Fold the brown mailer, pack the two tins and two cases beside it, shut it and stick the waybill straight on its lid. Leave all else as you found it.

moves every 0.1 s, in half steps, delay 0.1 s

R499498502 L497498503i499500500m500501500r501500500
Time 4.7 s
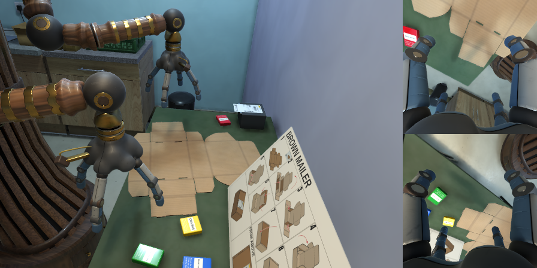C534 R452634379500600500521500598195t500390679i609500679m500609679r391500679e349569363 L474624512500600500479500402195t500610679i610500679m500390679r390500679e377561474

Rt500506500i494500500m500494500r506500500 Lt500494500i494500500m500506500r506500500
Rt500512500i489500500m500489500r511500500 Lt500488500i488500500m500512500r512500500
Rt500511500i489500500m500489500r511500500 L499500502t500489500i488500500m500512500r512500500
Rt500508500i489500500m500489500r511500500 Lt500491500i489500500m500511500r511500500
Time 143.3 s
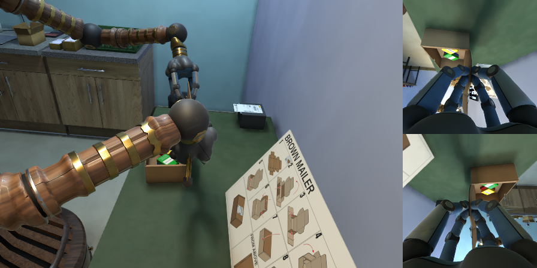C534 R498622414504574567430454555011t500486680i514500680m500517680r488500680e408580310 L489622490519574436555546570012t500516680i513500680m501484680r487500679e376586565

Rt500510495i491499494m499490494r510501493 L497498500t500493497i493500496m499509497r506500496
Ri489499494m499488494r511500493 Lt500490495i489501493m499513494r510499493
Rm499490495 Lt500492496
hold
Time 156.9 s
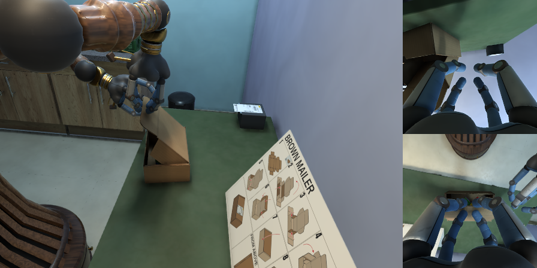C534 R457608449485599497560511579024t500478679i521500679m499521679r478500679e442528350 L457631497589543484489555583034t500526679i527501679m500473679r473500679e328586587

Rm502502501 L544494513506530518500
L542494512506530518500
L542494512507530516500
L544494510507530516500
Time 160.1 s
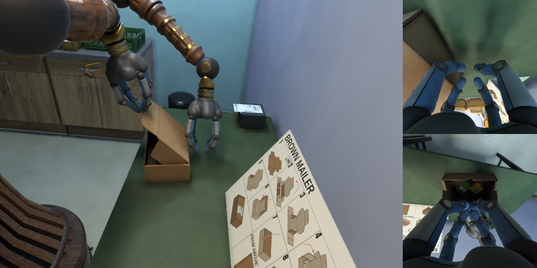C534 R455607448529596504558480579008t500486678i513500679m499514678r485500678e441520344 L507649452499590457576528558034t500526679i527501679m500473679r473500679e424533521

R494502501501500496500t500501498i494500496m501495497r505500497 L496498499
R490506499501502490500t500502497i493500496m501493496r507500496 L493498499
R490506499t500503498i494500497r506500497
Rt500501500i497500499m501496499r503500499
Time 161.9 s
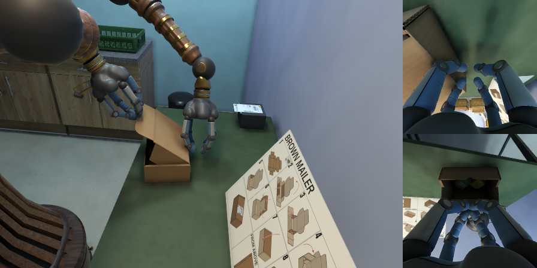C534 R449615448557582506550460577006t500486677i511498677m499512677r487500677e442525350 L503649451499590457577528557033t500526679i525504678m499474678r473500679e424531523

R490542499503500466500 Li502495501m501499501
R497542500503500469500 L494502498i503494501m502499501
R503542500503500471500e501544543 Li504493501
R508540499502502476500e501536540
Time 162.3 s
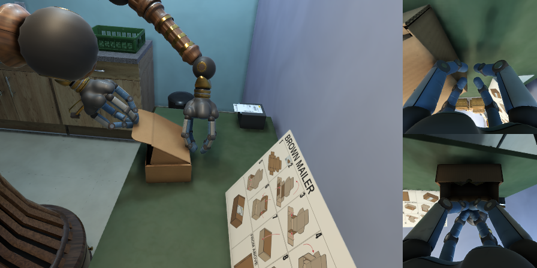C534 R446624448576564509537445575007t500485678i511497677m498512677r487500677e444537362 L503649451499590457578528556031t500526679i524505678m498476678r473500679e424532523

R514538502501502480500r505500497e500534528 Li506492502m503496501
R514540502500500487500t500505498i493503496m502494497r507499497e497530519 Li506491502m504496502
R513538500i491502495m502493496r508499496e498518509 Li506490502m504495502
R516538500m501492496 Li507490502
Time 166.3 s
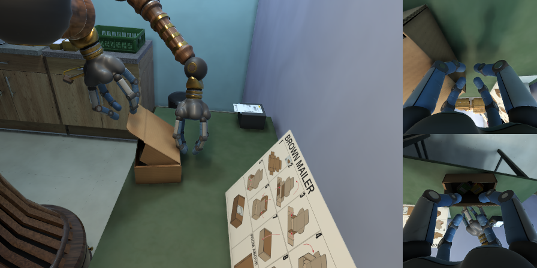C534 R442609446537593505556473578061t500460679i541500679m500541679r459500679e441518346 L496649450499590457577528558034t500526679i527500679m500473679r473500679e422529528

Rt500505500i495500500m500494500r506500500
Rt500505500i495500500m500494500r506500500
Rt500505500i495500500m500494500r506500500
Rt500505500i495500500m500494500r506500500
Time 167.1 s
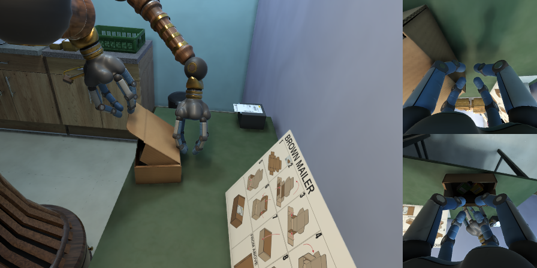C534 R442609446537593505556474578032t500474679i529500679m500526679r475500679e441518346 L496649450499590457577528558034t500526679i527500679m500473679r473500679e422529528

Rt500505500i495500500m500494500r506500500
Rt500505500i495500500m500495500r505500500
Rt500505500i495500500m500495500r505500500
Rt500505500i494500500m500494500r506500500
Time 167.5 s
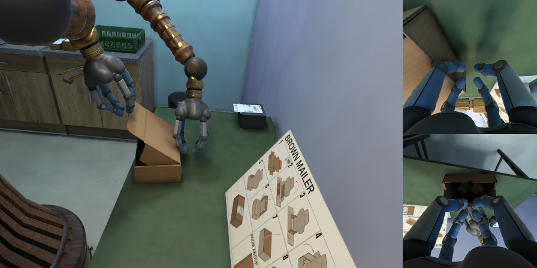C534 R442609446537593505556474578021t500479679i524500679m500520679r480500679e441518346 L496649450499590457577528558034t500526679i527500679m500473679r473500679e422529528

Rt500505500i494500500m500495500r505500500
Rt500505500i494500500m500494500r506500500
Rt500505500i494500500m500494500r506500500
Rt500505500i494500500m500494500r506500500
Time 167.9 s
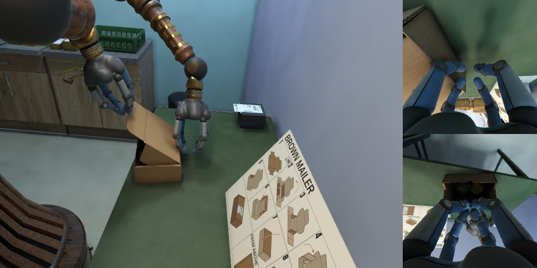C534 R442609446537593505556474578007t500486679i517500680m500513680r487500680e441518346 L496649450499590457577528558034t500526679i527500679m500473679r473500679e422529528

Rt500505500i494500499m500493499r507500499
Rt500506500i493500499
Rt500506499i493500499
Ri492500499
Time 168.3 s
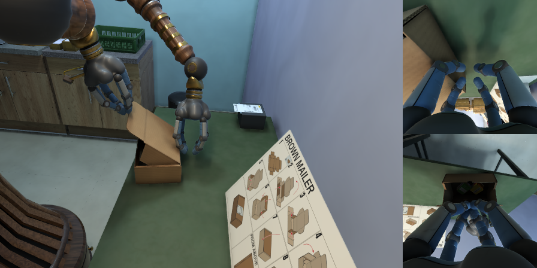C534 R442609446537593505556474578002t500489681i513500681m500511681r488500681e441518346 L496649450499590457577528558034t500526679i527500679m500473679r473500679e422529528

Rt500507496i492500495m500490495r511500495
Ri492500495r510500495
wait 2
R500510500501500490500 L492498501500498500500
R504520501501500480500 L487498500
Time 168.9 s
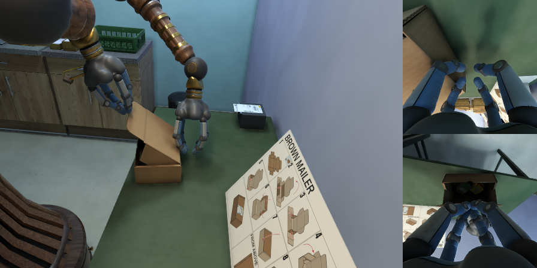C534 R442609446538592505556473578001t500490680i512500681m500511681r489500681e442518346 L496649450499590457576528558034t500526679i527500679m500473679r473500679e422528528

R502520501504498477500i492499496m501491495r509501495e505508519 L489498501
R498516499504500477500t500508496i490499494m500487495r513502495e505510519 L493498499
R496526499503500474500 Li501498500
R493538499502500473500m499487495r514501494 Lm501499500
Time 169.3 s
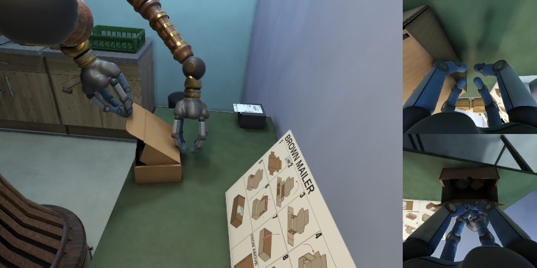C534 R442612446551586507551463578000t500490680i511500680m501509681r490499681e442519350 L495649450499590457576528558033t500526679i526502679m499474679r473500679e422527529

R496544499502502473500i489500495r513502494 Li503496500
R500546500503502474500 Li504494501m502497501
R503548500502500476500e504544539 Li505493502
R507544501501500477500t500509495i489501494e502540538 Li507492503m504495502
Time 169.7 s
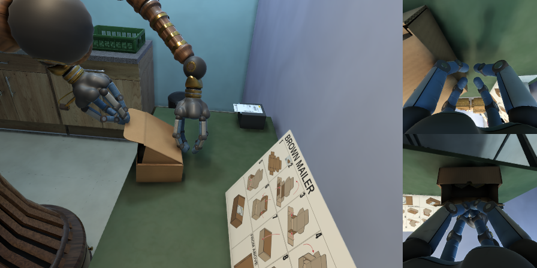C534 R439619446566575509543453577000t500490680i512499680m502507681r492497682e444529358 L496649450499590457577528558030t500526679i522506677m498477677r473500679e422528528

R510530501502502486500e500526521 Li508492503m504494502
Re499510504 Li509491503m505493502
R506504499500500497500t500512494i486502493m498487493r515502492 Li508490503m504494502
R506502499t500513493i485502491m499485492r516502491 Li507490502m504494502
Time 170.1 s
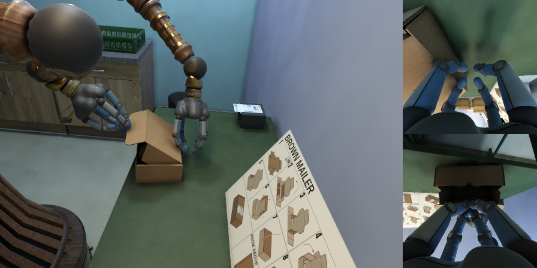C534 R440625446574567509538447576000t500488681i513498681m501508682r491498682e444534364 L495649450499590457577529558032t500526679i525503678m499475678r473500679e422528529

Rt500514492i484502490m499484491r518502490 Li506491502
Rt500515492i483502490m499482490r520502489 Lm503496502
Rt500516491i481502489m499481489r521502488 Lm502497502
R504504498t500517491i480502488m499480488r522502487
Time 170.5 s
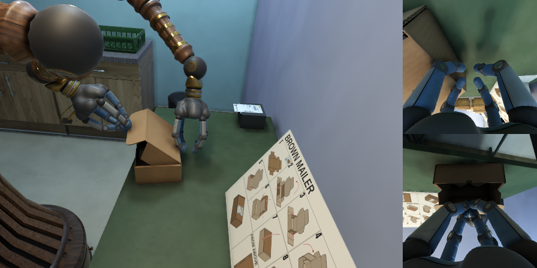C534 R440625446574567510537447576000t500488681i513498681m501508682r490498683e444535364 L495649450499590457577529558035t500526679i527499679m501472679r473500679e422528529

R503518497501498490500t500518490i479502487m499479487r523502486 Li505494501
R504534495501496483500i478502486m499478486r525502485
R507542498503498481500i479502487m499479487r524501486 Li504495501m502498501
R510542501502500486500t500514492i483502490m499481489r520501488e498532522 Lm501499501
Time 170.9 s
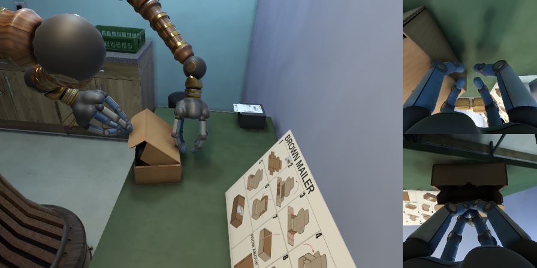C534 R441629446579560512532444576000t500490681i512498680m501508682r490499683e444538366 L495649450499590457576529558035t500526679i529497680m501472680r473500679e422528529

R517540501501500493500e498518512 Li502498501
R520536501t500511494i487501493m499487491r515500490e498510499
R514520499t500507495i490501494m499491493r510500492 Li501499500
R506506499500500500500t500501497i497501497m499500496r502500495 Li501499500m501500500
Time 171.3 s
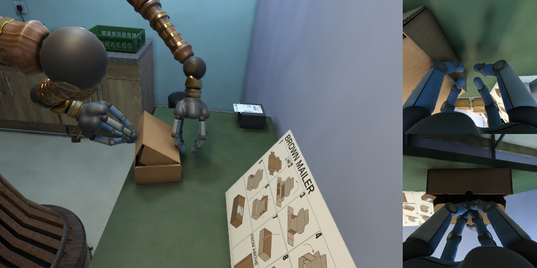C534 R445637446582556512529441576000t500490680i512500680m501510681r490500681e443544370 L495649450499590457576529558035t500526679i529497680m501472680r473500679e422528529

Rt500496498i501500498m499503497r497500497 Li501500500m500500499
Rt500497499i502500499m500503498 Li501500500
Rr498500499 Lm500500499
R498496499500500503500 Li501500500
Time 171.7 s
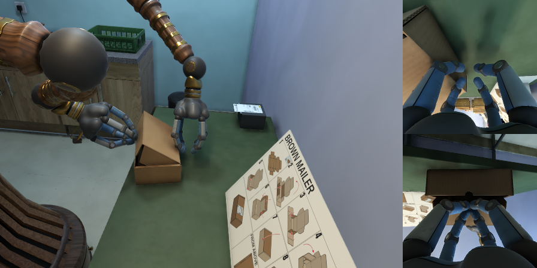C534 R445638446582556512529441576006t500487679i514499679m500512678r487500678e443544370 L495649450499590457576529558034t500526679i528498679m501473679r473500679e422528529

R483480496498500514500m499502501r498500501 L498502499500498500500i501500500
R468462494497500529500 L500502500500496500500i501500500m500500501
R473446495493500536500m499502501e504436449 Li500501500
R484436497495500537500t500497500i502501500m499505501r496500501e501422446 L497498500500498497500
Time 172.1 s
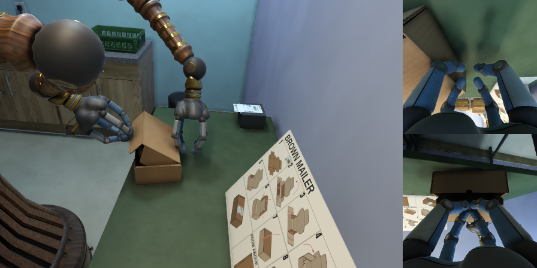C534 R440633445573567511537448577007t500486679i514499679m500513679r486500679e444540365 L495649450499590457575529559034t500526679i528499679m500473679r473500679e422528528

R503440500495500537500t500491500i509501500m500512501r491500500e497420438 Li499500500
R522448502495500537500t500486500i515501499m500514500r487500500e492428441 Li499500500e501506496
R535464505496500533500t500484500i521501499m500516500r484500500e490446453 L498498499
R536480507497500529500t500483500i525501499m500517500r482500500e492462462
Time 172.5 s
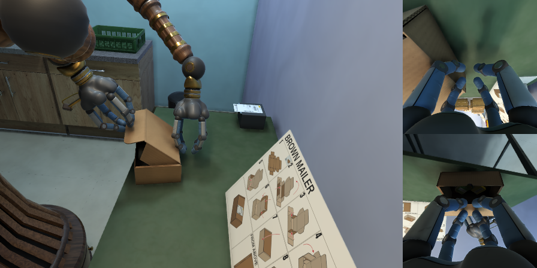C534 R442622445553585507549463579029t500475679i524499678m500524679r476500679e443524354 L495649450500590457575528560034t500526679i527500679m500473679r473500679e422527529

R530488507498500524500t500482500i528501499m500518500r481500500
R523494504498500522500t500482499i524501498m500514500r486500500 Lm500500499
R517496501497498519500t500486499i511500500
R514496502499498517500t500491500i497500502
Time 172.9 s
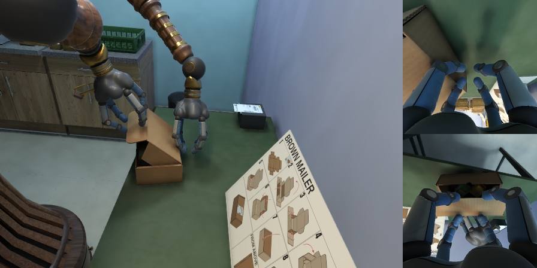C534 R448620446535594504555476580074t500451678i556500676m500544679r456500679e442518348 L495649450500590457575528560033t500526679i527500679m499474678r473500679e422527529

R506496502t500501501i491500502
R500498500500500503500t500501500i499500501m500496499r503500499 Lm501499501
R500498500t500512497i486500496m500482494r517500494
Rt500520493i472500490m500471488r529500488
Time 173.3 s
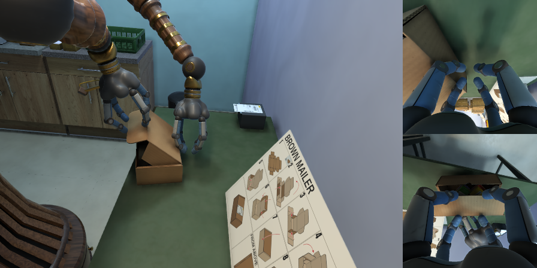C534 R449620447530595505556478580073t500450678i553500679m500543678r457500678e442518347 L495649450500590457575528560033t500526679i527500679m499474678r473500679e422527528

Rt500520493i470500489m500474488r527500488
Rt500511496i481501493m500490495r511500495 Lm501498501
Rt500500502i498501501m500507504r493500504 L497500500500500500500m502498501
Rt500483508i522501510m500529512r471500512
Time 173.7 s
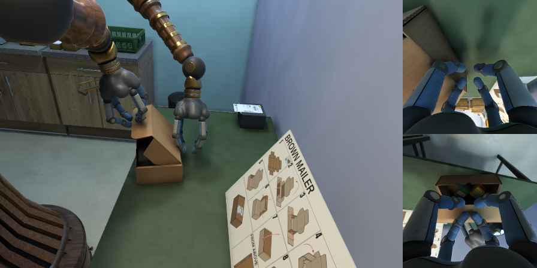C534 R449620447531595505556478580027t500471671i527499670m500518668r483500668e442518347 L495649450500590457575528560033t500526679i527500679m499474679r473500679e422527529

Rt500484507i526501511
Ri520501507m500524508r477500507 Lm503498501
Ri503500501m500517505r484500504
Ri496500498m501515503r487500503 Lm503497501
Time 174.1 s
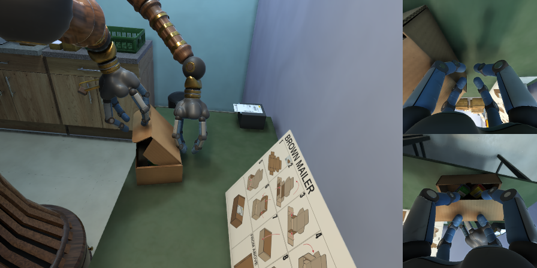C534 R449620446531595505556478580067t500455679i551500681m500541678r457500678e442517347 L495649450500590457575529560033t500526679i527500679m499474679r473500679e422527529

Ri495500498m501513503
hold
hold
R494496498500498503500r496500501
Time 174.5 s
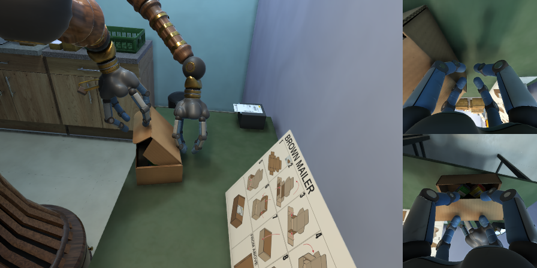C534 R449619446531595505556478580073t500454679i547500679m501547679r451500679e442517347 L495649450500590457575529560033t500526679i527500679m499474679r473500679e422527528

R488486495499494504500 Lm504497500
R493470496499494507500m499506501r499500500e495476493
R503458497498498509500m499500500r504500499
R521462500498500506500m500493499r506500499
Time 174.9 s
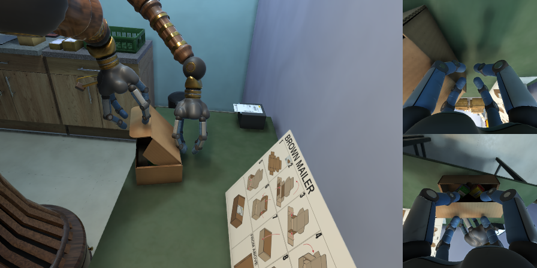C534 R448615446528596505554480582081t500454679i546500679m500555681r448500680e441514345 L495649450500590457575529560034t500526679i527500679m500473678r473500679e422527529

R536476504m500492498
R530488504m500493498
R512496502 Lm501499501
R500498500500500500500 Lm501500501
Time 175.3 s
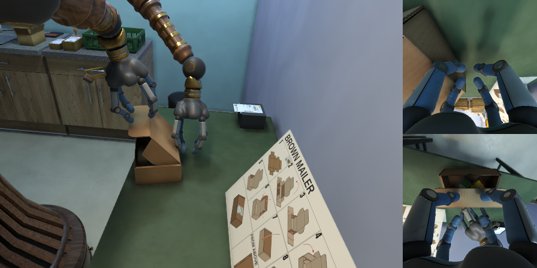C534 R454611446526597505554482582073t500454679i546500679m500547679r453500679e440511344 L495649450500590457575529560035t500526679i527500679m502472679r473500679e422527529

Rm500499500r501500500 Lm500500501
R497500500 Lm500501500
R494514501 L493498499500498500500
R493532502e505520507 L489498501500494500500
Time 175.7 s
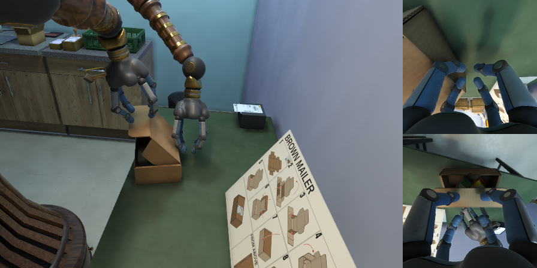C534 R454611446526597505554482582072t500454679i546500679m500546679r454500679e440511344 L495649450500590457575529560034t500526679i527500679m501472679r473500679e422527529

R492540501501500496500e505524507 L490498502
R489542501502500491500e505526507 Lm500500499
R490542499503500487500 Lm499500500
R496542499503502481500
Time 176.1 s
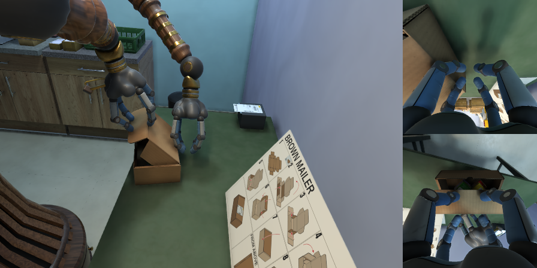C534 R453621446531595506553478582072t500454679i546500679m500546679r454500679e441517346 L494649451501590457573529562034t500526679i526500679m501473679r473500679e422525529

R501544498503502474500
R504540501506500468500i498501500
R504538501506500468500i498501500r500500499e505542519 Le500510497
R502538501504500470500e505542522
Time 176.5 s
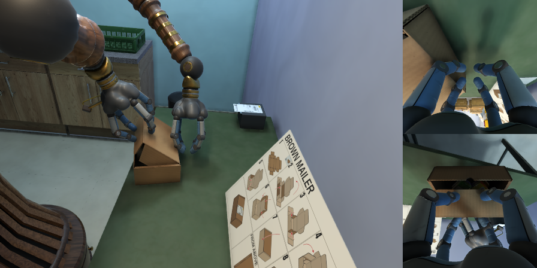C534 R454629447547588509548466581072t500454679i547499679m500546679r454500679e442524348 L494649451501590457573529562034t500526679i526500679m500473679r473500679e422525529

R496538499i498501500e502542520 Li502499501
R488536498500500497500e501528508
R485528496497502513500 L497500500
R484514497495502527500i497503500r501499501
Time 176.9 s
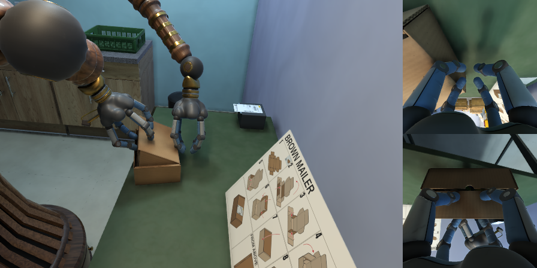C534 R453637446554583510545461580073t500454679i547498679m499547679r453501678e442531351 L494649451501590457573529562034t500526679i526500679m500473679r473500679e422525529

R488504498495500525500
Ri499501500m502498500
Ri501499500r502497500
Rm503498500
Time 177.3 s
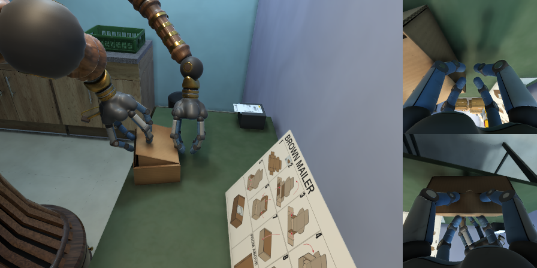C534 R451638446544589508550469581073t500454679i545501679m499547679r453501679e442530350 L494649451501590457573529562034t500526679i527500679m500473679r473500679e422525529

R496500499500500503500m503498500 Li499500500
R496504499498500514500m503497500r503497500
R494506498495500527500r503497499 Li499500499
R496506499493500533500m503497499r502497499e501484498
R496510499495500535500r502497499 L498496499t500499500i499500500m500501500r501500500
